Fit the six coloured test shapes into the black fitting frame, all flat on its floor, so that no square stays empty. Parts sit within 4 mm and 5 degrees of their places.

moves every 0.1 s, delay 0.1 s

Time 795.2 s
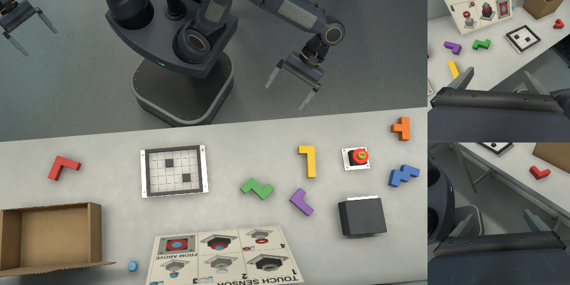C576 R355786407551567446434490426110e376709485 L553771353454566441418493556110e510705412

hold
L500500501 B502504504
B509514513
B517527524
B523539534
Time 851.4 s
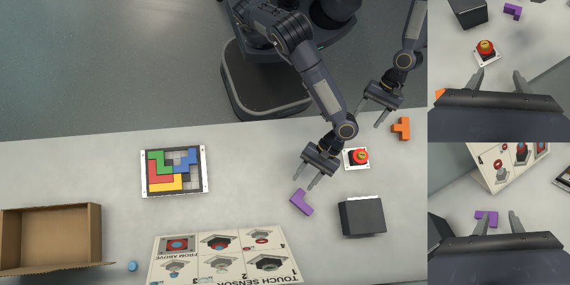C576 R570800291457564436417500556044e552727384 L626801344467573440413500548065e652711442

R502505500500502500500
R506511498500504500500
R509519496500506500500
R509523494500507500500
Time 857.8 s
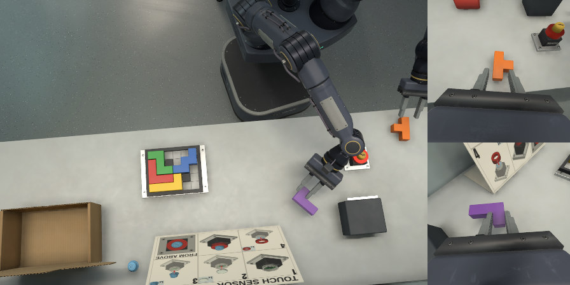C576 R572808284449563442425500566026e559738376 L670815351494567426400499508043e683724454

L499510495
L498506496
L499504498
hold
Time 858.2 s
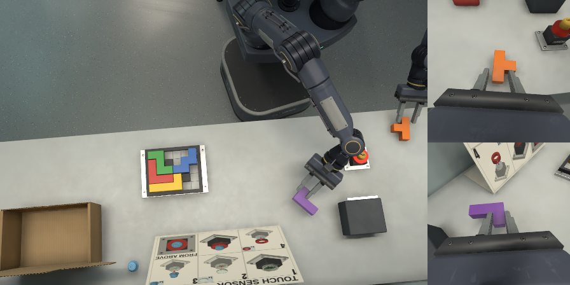C576 R572808284449563442425500566026e559738376 L669819349495566425400500507043e690732452

hold
L499499501500500500460
L499499501500500500460
L499499501500500500460
hold
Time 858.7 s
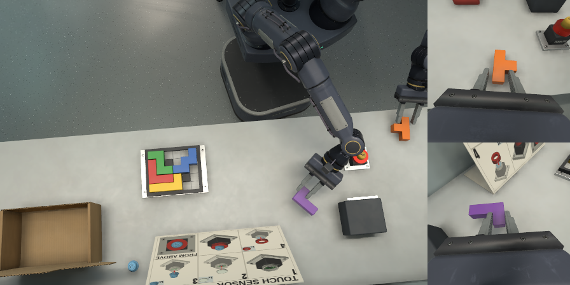C576 R572808284449563442425500566026e559738376 L670820349495566425400500507041e690733452

L499499501500500500460
hold
L499498501
L499494501
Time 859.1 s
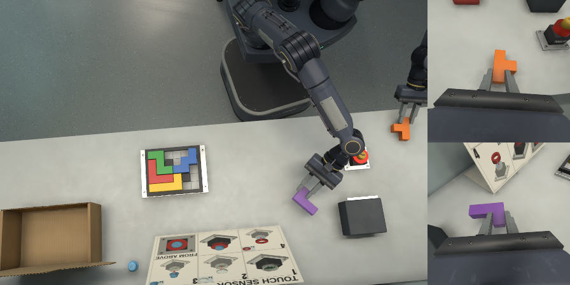C576 R572808284449563442425500566026e559738376 L669820349495566425400500507026e690732452

L499488501
L498480501500501500500
L498475501
L499474500
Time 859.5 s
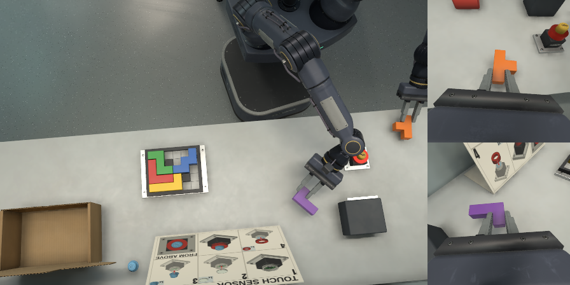C576 R572808285448563442425500566026e559738376 L669814349494567426400500508026e684726452

L500479500
L500488501
L500496501
hold
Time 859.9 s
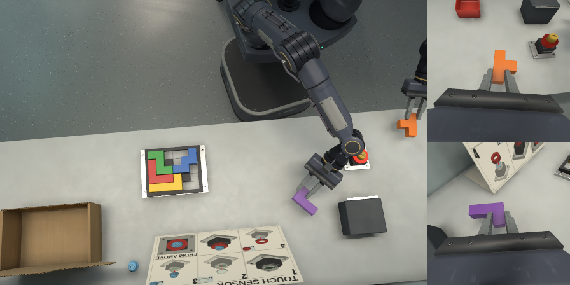C576 R572808284449563442425500566026e559738376 L669807349494567426400500508026e669715450

hold
R493490505 L493497495500496500500
R486480509 L486494489500492500500
R478469513 L477490485499489499500
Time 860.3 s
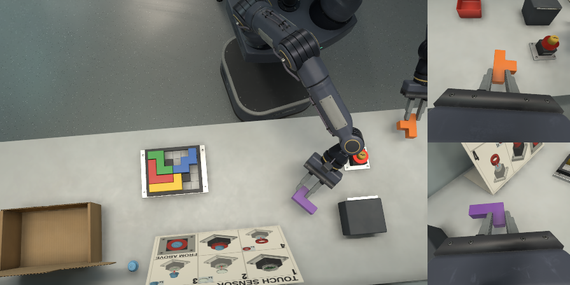C576 R570805286449563442425500566026e558737377 L668807347496567426400500504026e668715450

R474463516 L472489484499487499500
R473459517 L469488486500486500500
R472458517 L468487489500486500500
R472459517 L471490495500487500500
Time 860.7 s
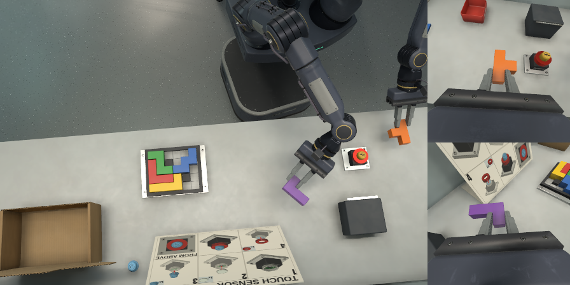C576 R558787293449563442425500566026e545722387 L655802340513567427401500483026e662714443

R472459518 L475491499500489500500
R472458518 L481492501499492500500
R472458517 L486495502499494500500
R473459517 L493497502
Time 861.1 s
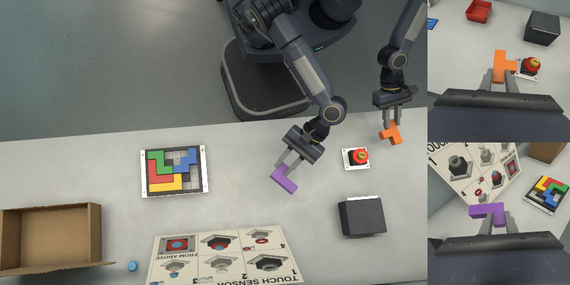C576 R546770300449563442425500566026e534714397 L646799340523566428405500470026e657714440

R474461517 L498498501500499500500
R476463516
R479469513
R484476510500500500500
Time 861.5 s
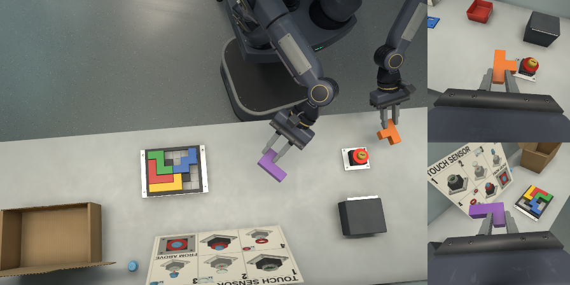C576 R536755306449563442425500566026e525710406 L645799340523566429405500469026e657713440

R489483507
R494490504
hold
hold
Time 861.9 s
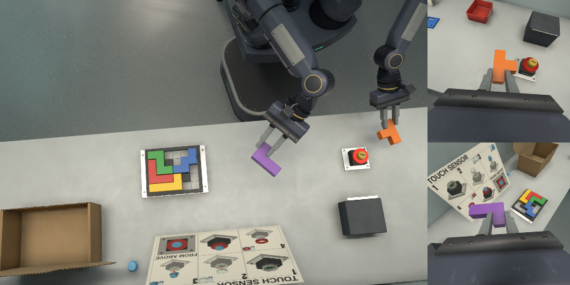C576 R533751308449563442425500566026e523709409 L645799340523566429405500469026e657713440

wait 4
R501499502
hold
hold
hold
B499499501
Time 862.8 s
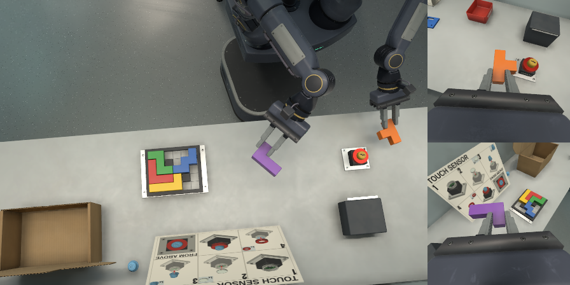C576 R533751308449563442425500566026e523709409 L646799340523566429405500469026e657713440

B498496502
R499499501 B496491504
B494486506
B492481508
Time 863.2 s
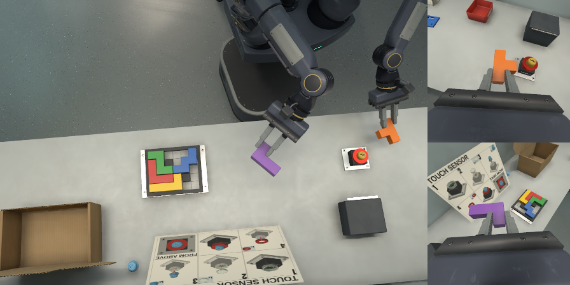C576 R532751308449563441424500565026e520709409 L643799341524566429405500468026e654713441

B490476510
B489472512
B487468513
B484463515
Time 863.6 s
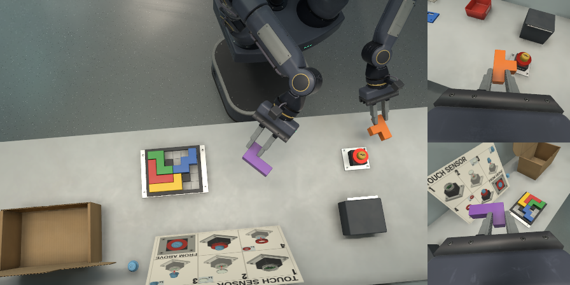C576 R525751307451563440422500563026e509709408 L635799344526566430406500465026e642713445

B482458518
B482455519
B480451521
B478447522
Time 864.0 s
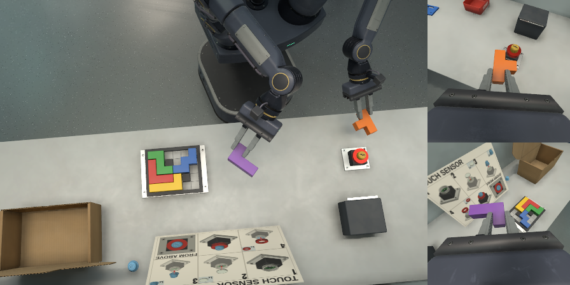C576 R513751306455563437419500558026e492709406 L622799349530566431408500460026e623713450

L499499501 B477444523
B476441525
B475438526
B474436526
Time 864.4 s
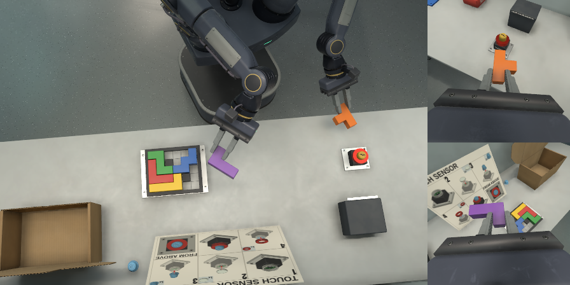C576 R499751304460563434415500552026e470709402 L603799355535566434412500453026e598713455

B474435527
B473434528
B473432529
B472429530
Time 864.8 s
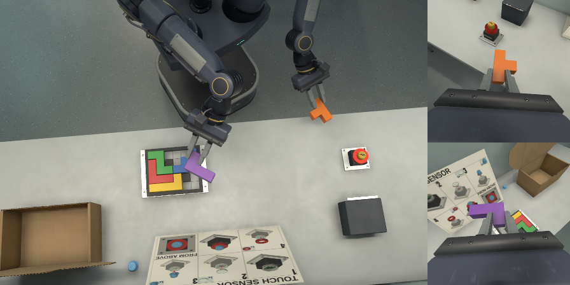C576 R482751300465563431411500545026e446709395 L583799359540566437416500446026e568714459

B471428530
B471429529
B471428530
B472429530
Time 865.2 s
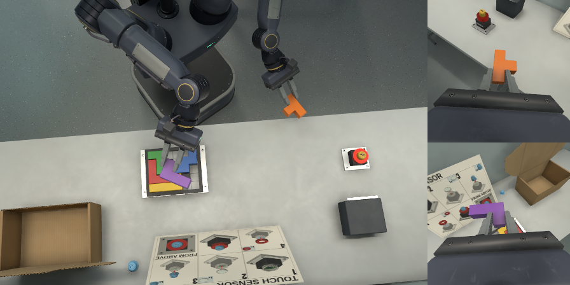C576 R465751294471563428407500537026e420709386 L559799362546566441421500439026e536714460

B472431529
B472430529
B473432528
B474434528
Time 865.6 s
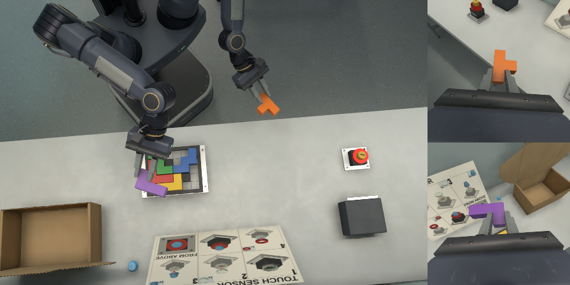C576 R448751287478563426404500529026e397709374 L537799363551566445426500432026e506714458

B474436527
B475439526
B476441525
B477444524
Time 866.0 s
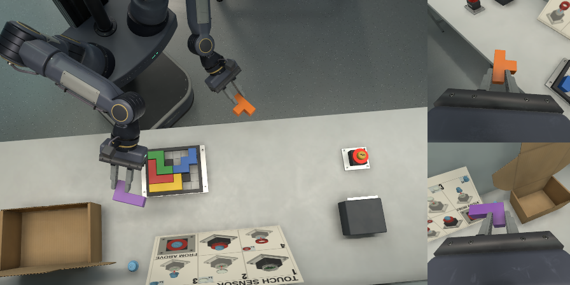C576 R436751280483563425403500522026e381709366 L519799362555566449431500427026e485714456

B478446523
B480452520
B481454519
B483458517
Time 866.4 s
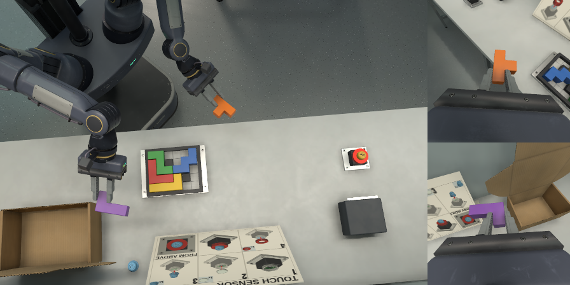C576 R424751273488563424401500515026e360709352 L501799360558566453437500423026e457714451

B484462516
B486466514
B488471512
B490476510
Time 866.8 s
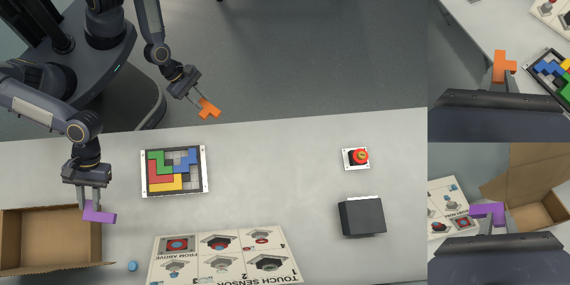C576 R416751267492563423401500511026e349709344 L489799358560566455440500420026e442714446

B492481509
B494486506
B496490504
B498495502
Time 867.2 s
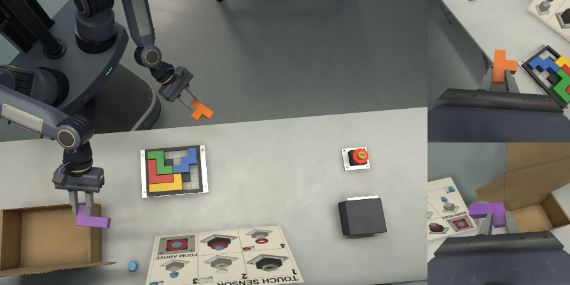C576 R413751265493563423400500509026e346709341 L485799357561566456441500419026e436714445

hold
hold
L502491493500496500500
L503483482500491500500
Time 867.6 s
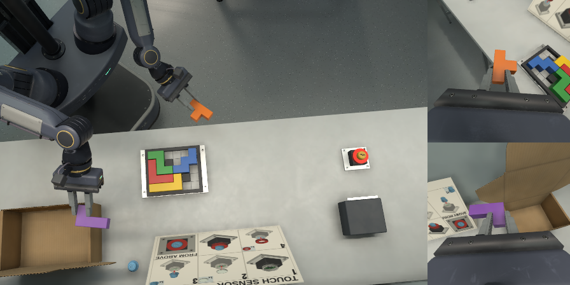C576 R413751265493563423400500509026e345709340 L485798356562566458443500418026e435714444

L502481472500486500500
L500484466500482500500
L494489463500481500500
L487496463500481499500
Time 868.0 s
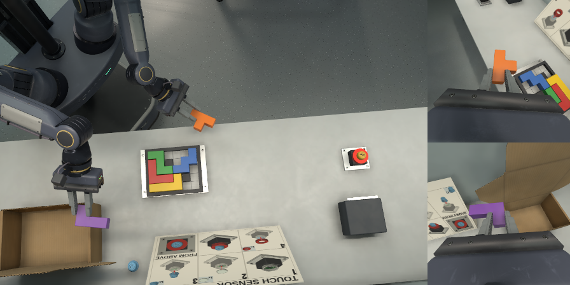C576 R413751265493563423400500509026e345709340 L485792342569567474465500406026e435718428

L480501465499481499500
L473506465499480499500
L467514469500481500500
L465521473500484500500
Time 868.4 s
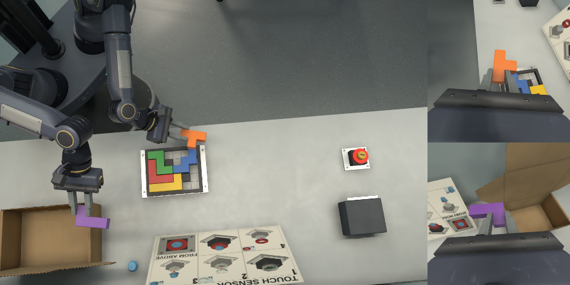C576 R413751265493563423400500509026e345709340 L476794329574567492489500401026e431724410

L468525479500487499500
L475526485500490499500
L484523492499494500500
L490518496499497500500
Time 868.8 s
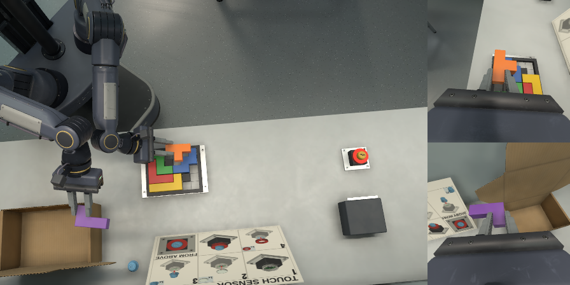C576 R413751265493563423400500509026e344709340 L464804320575566506507500400026e423736392

L495510499
hold
hold
hold
hold
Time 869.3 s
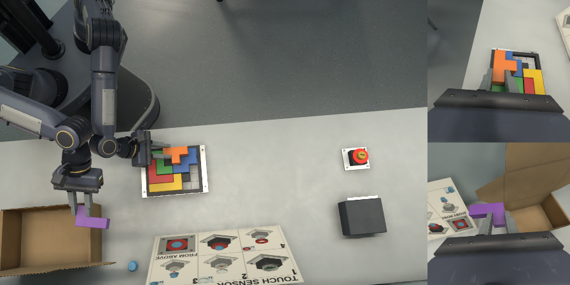C576 R413751265493563423400500509026e344709340 L462808320575566506509500400026e422739388

hold
L501498501
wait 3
L499502502500499500500
L498505502
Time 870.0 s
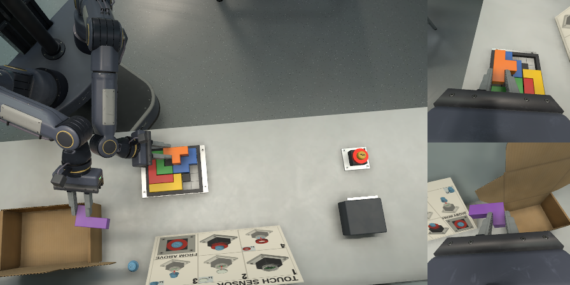C576 R413751265493563423400500509026e345709340 L462808320575566506509500400026e422739388

L499508502
L499509501
L500510501
L500510501
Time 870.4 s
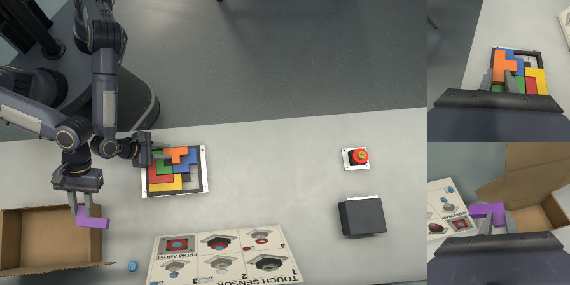C576 R413751265493563423400500509026e345709340 L462811320575566507510500400026e422741388

L500509502
L500508502
L500507501
L500506501
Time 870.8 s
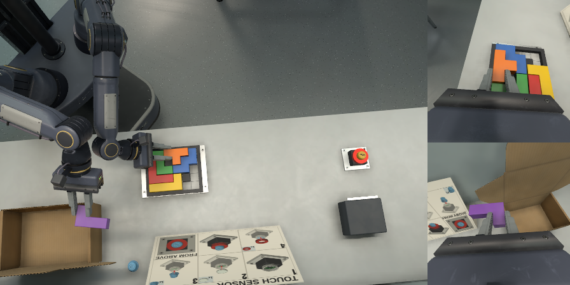C576 R413751265493563423400500509026e345709340 L462815320575566507509500400026e422742386

hold
hold
hold
L500499502500500500515
L500499502500500500511
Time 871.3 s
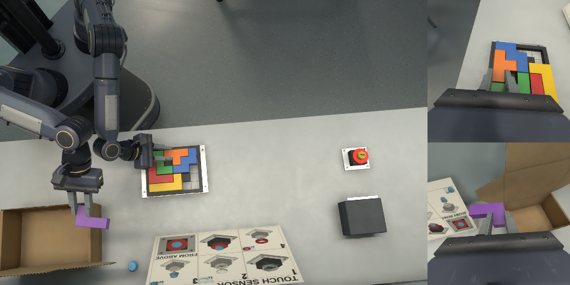C576 R413751265493563423400500509026e345709340 L462817320575566507510500400026e422743386

hold
hold
hold
hold
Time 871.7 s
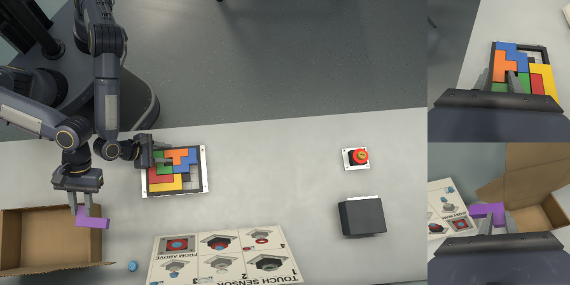C576 R413751265493563423400500509026e345709340 L462817320575566507509500400037e422743386

R502499501498498499500 L497493501
R505498499496495499500 L492482502
R508497498493492498500 L491475513
R511498498491488497500 L497476534
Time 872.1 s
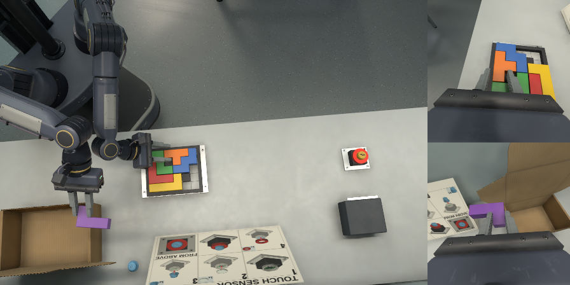C576 R414751264496561421400501506026e344709340 L461814320575566507510500400037e422741387

R515498500490485497500 L504481549
R519498501490484497500 L508488555
R524499501490484498500 L510494557500499499500
R528500501491483499500 L510497557
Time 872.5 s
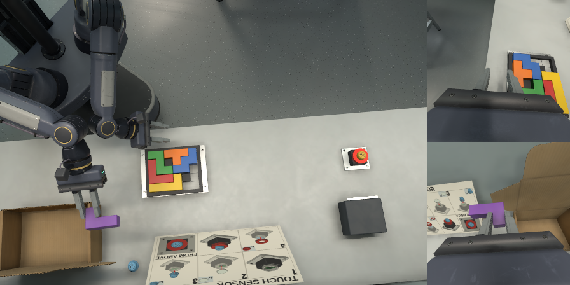C576 R420750263515550415401504485026e339708341 L461806338575566506509499400037e425727401

R532503501493482499500 L511499558
R534505502494482499500 L511500556
R536507503494482500500 L512501557
R537509506494482501500 L511501557
